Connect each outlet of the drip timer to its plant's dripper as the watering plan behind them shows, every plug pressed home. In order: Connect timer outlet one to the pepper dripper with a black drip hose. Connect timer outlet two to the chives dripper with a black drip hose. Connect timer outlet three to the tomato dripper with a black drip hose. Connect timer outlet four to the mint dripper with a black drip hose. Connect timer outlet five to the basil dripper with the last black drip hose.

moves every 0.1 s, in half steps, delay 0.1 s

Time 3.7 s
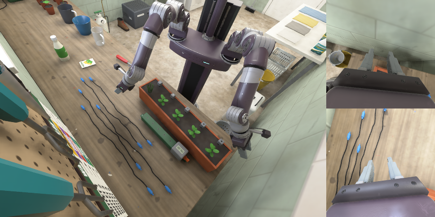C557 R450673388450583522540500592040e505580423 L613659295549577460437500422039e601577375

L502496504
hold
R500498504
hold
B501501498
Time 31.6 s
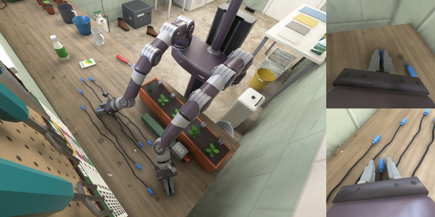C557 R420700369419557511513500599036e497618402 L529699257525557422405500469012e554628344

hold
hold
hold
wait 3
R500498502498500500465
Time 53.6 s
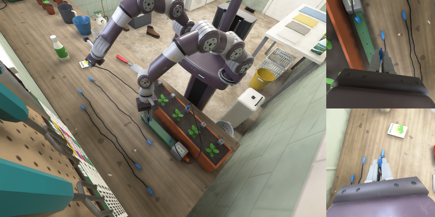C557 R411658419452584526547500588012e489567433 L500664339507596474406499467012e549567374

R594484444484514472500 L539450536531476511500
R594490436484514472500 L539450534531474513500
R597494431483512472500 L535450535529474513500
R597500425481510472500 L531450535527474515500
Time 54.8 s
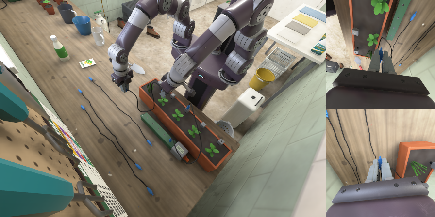C557 R467660372504600497567500574012e504565418 L515637360475595520435499424012e578543379

R583516409480506480500 L504480541512482517500
R579516407480506480500 L502486544512482517500
R579516407480506480500 L502492548512484517500
R579518407478504478500 L497498554512486517500
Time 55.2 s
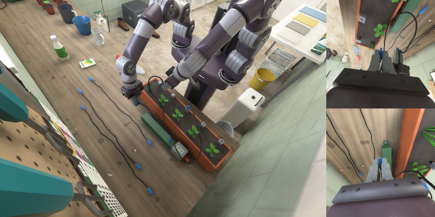C557 R483664353517597484570500572012e507571410 L516634369461589524447499415012e585540384

R577518407476504478500 L492504560512486519500
R575520407476504480500 L490514567512486521500
R573520408476502480500 L487528573512490521500
R566524416476502480500 L485546579510494521500
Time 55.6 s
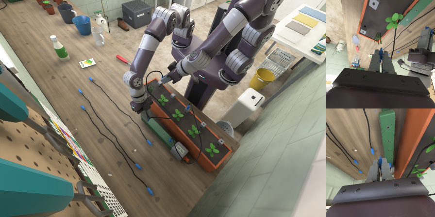C557 R499669333530590469572500570012e510581402 L514636382446580526456500410012e587541388

R557530425478502480500 L484560581508496519500
R539534449483500484500 L488564561507496515500e465544507
R521532474489500491500 L494554538505498511500
R509520489 L498534518
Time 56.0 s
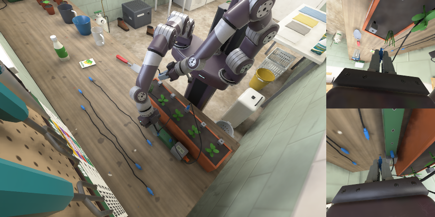C557 R509676320541582459571500570012e511593397 L511649395437572529459500409012e580549390

R504506496 L499514510500502502500
L501504506
R502498502
hold
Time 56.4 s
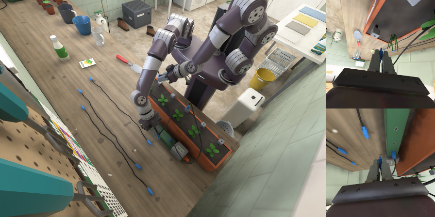C557 R510678319541581457572500570012e511594397 L511652397436571529458500409012e579551390

hold
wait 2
R500500504 L500500504
hold
hold
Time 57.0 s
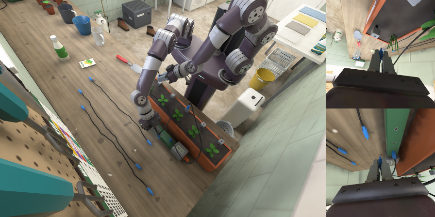C557 R510678319541581457572500570012e511594397 L510652397436571529458500409012e579551390

R500498502
hold
R504498504 L504500502
R515506515 L507508513
R529514531 L512516521
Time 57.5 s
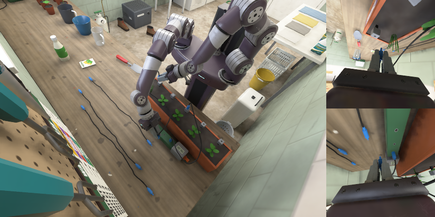C557 R510678319541581457572500570012e511593397 L511653397436571529458500409012e579551390

R534518539 L514518525
R535518537e512478505 L514518523
R527520529e506490501 L508518517
R516522518e504500498 L505516509
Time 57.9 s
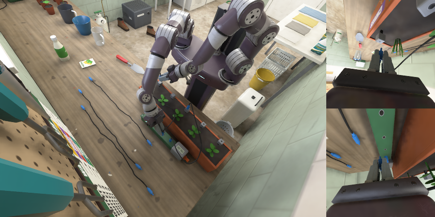C557 R517682326541581457572500569012e514589399 L513657402436571529458500409012e578554392

R509516509 L504512504
hold
R502498504 L502500502
hold
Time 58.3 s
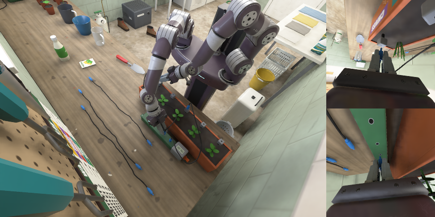C557 R518685328541581458572500570012e514590398 L513659402436571529458500409012e577555392

hold
hold
R502500502 L502502502
R504502502 L502504502
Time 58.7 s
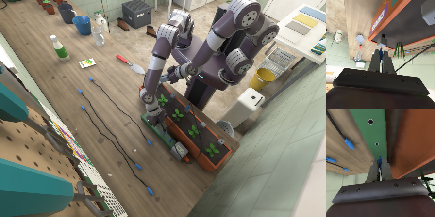C557 R518685328541581458572500570012e514590398 L513659402436571529458500409012e577555392

R504504502 L502504502
R502506502 L502506502
R502508502 L502508502
R502510502 L500510502
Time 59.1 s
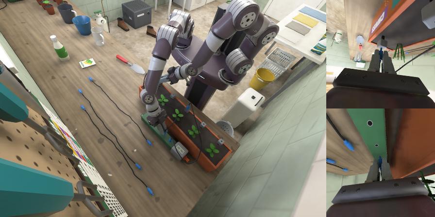C557 R519687328541581458572500570012e514591398 L513661402436571529458500409012e576556391

hold
R502504504
hold
hold
R502510502 L502510502
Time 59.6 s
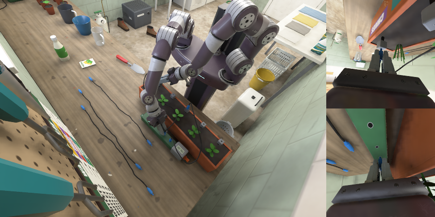C557 R519687328541581457572500570012e514591398 L513661402436571529458500409012e576557391

R502516502 L502516502
R502522500 L500520504
R502524500500500500500 L500522504
R502524500 L500522504
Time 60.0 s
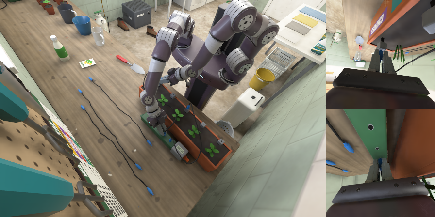C557 R519689328542580457572501570013e514594397 L513663402434570529459499409012e575559391

hold
hold
hold
R502508502 L502508502
R500504502 L502504502
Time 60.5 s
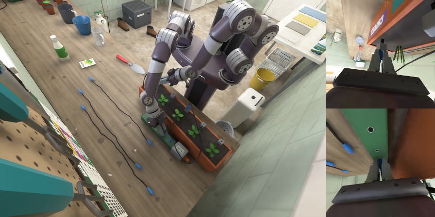C557 R519690328542580456572501570013e514594397 L513663402435570529459499409012e575559391

R500500502 L502500502
R500496502 L502498502
L502496502
hold
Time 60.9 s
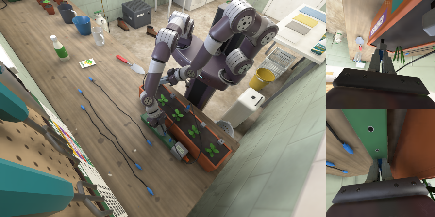C557 R519690328542580457572500570013e514593397 L513663402436571530458500409012e575558391

hold
R500496502500500500521 L502498502500500500521
hold
R500498502
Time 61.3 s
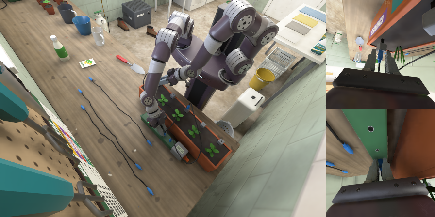C557 R519689328542580457572500570034e514593397 L513663402436571530458500409033e575558391

hold
hold
hold
R485484515502500502500 L521482492498502500500
R463470529504500504500 L542462482496504496500
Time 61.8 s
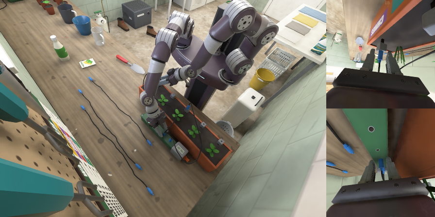C557 R518690328542580458572500570034e513592398 L514663402436571530458500409033e577557391

R442462537509498511500 L557444473493512487500
R426464539515496515500 L561436470490520479500
R420474535518496518500 L553440465486524475500
R423482531520496520500 L540450462484526474500
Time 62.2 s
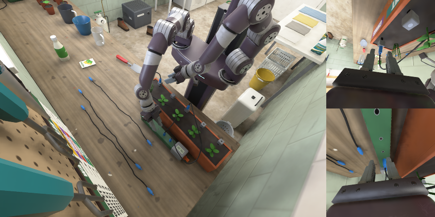C557 R505682336535586464571501571034e508585402 L526651396446578531449500414033e588543390

R427490531522496522500 L528460458482526474500
R429492534520496522500 L520468458480526474500
R432496536520496520500 L512474455480526476500
R432496540518498520500 L504478452480528478503
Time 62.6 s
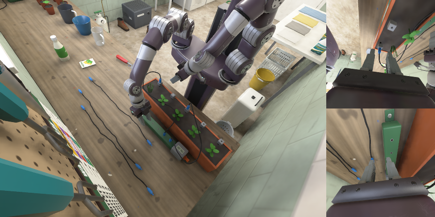C557 R490680342523595478568500573034e505585403 L531643387467590529434500425033e590538390

R429498546518498522500 L497484447478528478500
R429500552520498522500 L491488443476526480500
R426500559520498522500 L484494438474526481500
R424500565518498522500 L476502433473526483500
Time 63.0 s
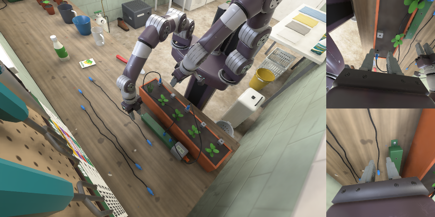C557 R475680352510599491567500574034e502585405 L530639376485597519420500440036e584539387

R421502575518500522500 L468510431473526483500
R418502583520500522497 L463516426473526485504
R417502589520498522497 L457524424471524487500
R419502591520498524500 L457532426471520489500
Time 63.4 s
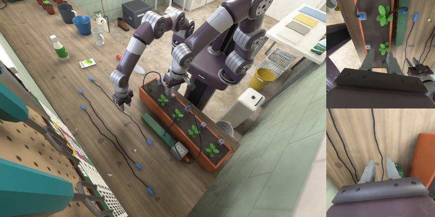C557 R458681367495600504567500575031e497583410 L522642360499600503410500456040e572545382

R419504591520500524500 L457538428473518489500
R419504591520500522500 L456542430475516492503
R419504591520498522500 L456548432474514494500
R419506591520496522500 L458552434474510494500
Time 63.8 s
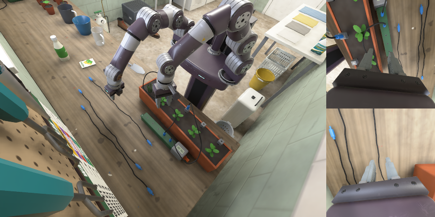C557 R441682386480597517566500575031e491584415 L513650345506599485405501468043e559555377

R419506591520496524500 L462556438474508494500
R417506591520496526500 L463560440472508495500
R415506589522496526500 L467564445472508495500
R414508584521496528500 L469566449472504495500
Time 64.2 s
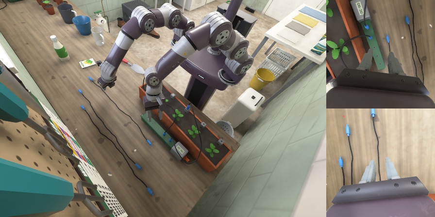C557 R423684405465589529564500577031e485587421 L504663332510594468404501474043e548569373

R412510580523494530500 L474570451470502495500
R409512576525492532500 L480572456470502495500
R409514568525492534500 L485574462470500495500
R416516558523492534500 L493574469470498495500
